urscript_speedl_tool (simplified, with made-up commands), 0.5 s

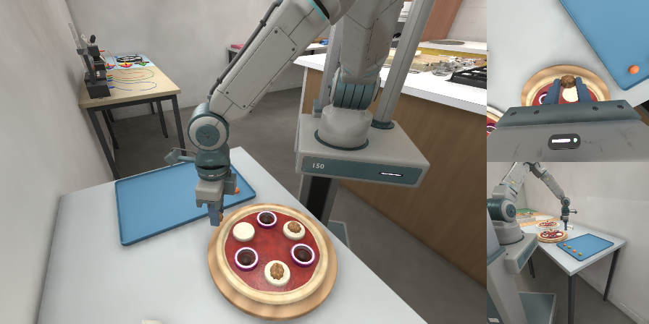R -64 399 375, -1 100 -1, 15 1 99, 30. Base. Camera 1285, 0 56 83, 100 1 0

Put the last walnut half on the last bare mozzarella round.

speedl(in_tool([-0.114, 0.011, 0.029, 0.01, -0.01, 0.41]), a=5)
rq_move(188)
set_base([0.000, 0.000, 0.000])
